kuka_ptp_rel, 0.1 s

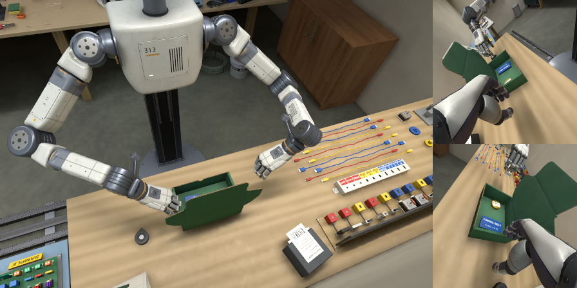R joints 42 48 -58 106 73 -57 -22, 489 -131 114, 0 1 -100, 38 92 0, 70, tips 15 4 124, 21 89 126, 4 89 126, -12 90 122, -27 90 109. L joints 31 46 -24 94 88 -90 -65, 491 262 157, 0 0 -100, 1 100 0, 23, tips 15 -28 124, 21 -65 125, 4 -66 125, -13 -66 122, -27 -69 110. Torso joints 758. Base. Camera 874 -139 1002, -52 26 -81, 35 93 7

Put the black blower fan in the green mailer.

R: PTP_REL {A1 -1.34, A2 2.08, A3 1.06, A4 -0.06, A5 -0.89, A6 1.90, A7 1.98}
R: GRIP(69.8)
L: GRIP(23.4)
